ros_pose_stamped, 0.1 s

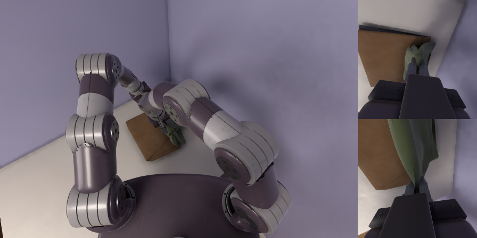R 433 61 943, 15 -24 -96, 52 -81 28, 15. L 579 158 941, 18 -30 -94, 51 -79 35, 10. Base. Head 0 58. Camera 13 2 1664, 53 0 -85, 0 -100 0
right_pose: {position: {x: 0.4332, y: 0.0614, z: 0.9426}, orientation: {x: 0.950, y: 0.277, z: 0.038, w: 0.137}}
right_gripper: {position: 0.0149}
left_pose: {position: {x: 0.5785, y: 0.1582, z: 0.9408}, orientation: {x: 0.944, y: 0.276, z: 0.046, w: 0.173}}
left_gripper: {position: 0.0105}
base: {forward: 0.0000, left: 0.0000, turn_left: 0.000}
head: {pan: 0.002, tilt: 1.011}

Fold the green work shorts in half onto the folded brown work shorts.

right_pose: {position: {x: 0.4251, y: 0.0754, z: 0.9277}, orientation: {x: 0.950, y: 0.277, z: 0.039, w: 0.135}}
right_gripper: {position: 0.0088}
left_pose: {position: {x: 0.5696, y: 0.1720, z: 0.9258}, orientation: {x: 0.946, y: 0.276, z: 0.048, w: 0.165}}
left_gripper: {position: 0.0058}
base: {forward: 0.0002, left: -0.0001, turn_left: 0.000}
